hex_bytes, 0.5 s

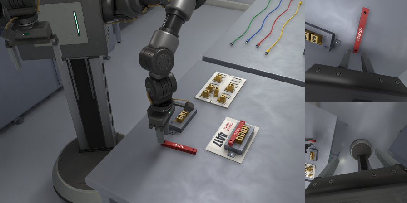R -355 460 786, 0 100 0, -100 0 -5, 110. L 0 734 747, 0 100 0, -39 0 -92, 32. Camera 779, -3 62 79, 100 5 0

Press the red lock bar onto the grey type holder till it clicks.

8008008008008008000008017F78338097FD80BB4A
